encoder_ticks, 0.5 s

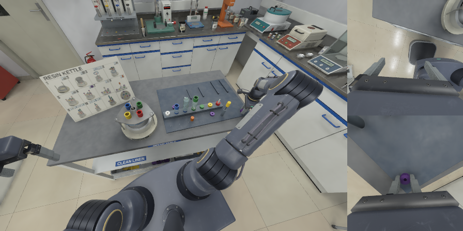R joints 62 33 6 74 -17 57 -99, 309 -655 23, -1 0 -100, 75 -66 0, 26. L joints -22 -19 -20 105 -26 93 2, 271 339 287, 0 0 -100, 0 -100 0, 110. Torso joints 485. Base. Head -22 55. Camera 38 -28 658, 53 -21 -82, -37 -93 0
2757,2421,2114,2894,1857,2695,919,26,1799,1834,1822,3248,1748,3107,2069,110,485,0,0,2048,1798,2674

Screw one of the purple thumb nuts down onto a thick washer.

2728,2312,2140,2948,1850,2759,869,0,1799,1834,1822,3248,1748,3107,2068,110,485,0,0,2048,1798,2674
